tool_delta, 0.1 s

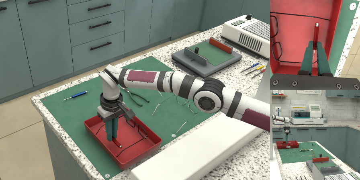R -47 729 685, 0 100 0, -78 0 -62, 9. Camera 771, 3 61 79, 100 -4 0

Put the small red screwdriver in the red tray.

R499500519500500500491
